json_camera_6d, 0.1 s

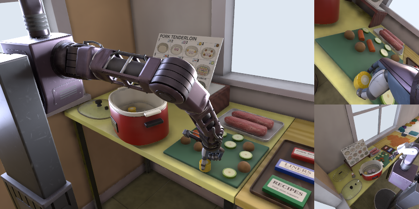R 179 217 899, -15 93 34, 54 -21 81, 24, tips 13 14 104, 13 64 106, 5 36 55, -8 33 50, -18 33 45. Base. Camera 628, -8 -90 -43
{"arm": {"position": [0.179, 0.217, 0.899], "rotation": [-0.827, -0.307, 0.471, 0.541, -0.209, 0.815], "gripper": 0.024, "thumb": [0.013, 0.014, 0.104], "index": [0.013, 0.064, 0.106], "middle": [0.005, 0.036, 0.055], "ring": [-0.008, 0.033, 0.050], "little": [-0.018, 0.033, 0.045]}, "base": [0.000, 0.000, 0.000]}

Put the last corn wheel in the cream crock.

{"arm": {"position": [0.178, 0.217, 0.900], "rotation": [-0.827, -0.307, 0.471, 0.541, -0.208, 0.815], "gripper": 0.009, "thumb": [0.014, 0.027, 0.102], "index": [0.014, 0.051, 0.104], "middle": [0.005, 0.036, 0.054], "ring": [-0.008, 0.033, 0.049], "little": [-0.017, 0.033, 0.044]}, "base": [0.000, 0.000, 0.000]}
